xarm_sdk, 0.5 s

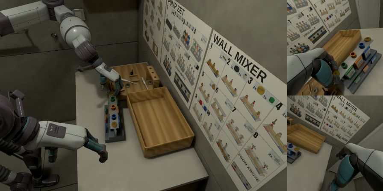R 612 -354 1210, 1 0 -100, 100 0 1, 119, tips 21 -14 152, 30 130 154, 6 130 154. L 689 126 1029, -2 0 -100, -96 27 2, 18, tips 23 -40 152, 33 -79 154, 8 -76 153. Camera 765 -637 1711, 10 72 -69, 99 -11 2
right.set_servo_cartesian([612.1, -354.2, 1210.0, 179.7, -0.1, 90.0])
right.set_gripper_position(850)
right.move_thumb(21.3, -13.7, 151.9)
right.move_index(29.9, 129.7, 153.6)
right.move_middle(5.8, 130.3, 154.5)
left.set_servo_cartesian([689.1, 125.7, 1029.4, 179.1, -0.5, -105.5])
left.set_gripper_position(127)
left.move_thumb(22.9, -39.5, 152.4)
left.move_index(32.8, -79.1, 154.2)
left.move_middle(8.0, -76.3, 153.5)

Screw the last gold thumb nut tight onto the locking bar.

right.set_servo_cartesian([612.7, -354.0, 1210.1, 179.7, -0.1, 90.1])
right.move_thumb(21.2, -13.5, 151.9)
right.move_index(30.0, 129.5, 153.6)
right.move_middle(5.7, 130.2, 154.5)
left.set_servo_cartesian([690.2, 124.1, 1026.8, 178.8, 0.5, -45.1])
left.set_gripper_position(156)
left.move_thumb(21.5, -35.3, 153.4)
left.move_index(33.6, -78.5, 155.2)
left.move_middle(8.7, -76.0, 154.6)
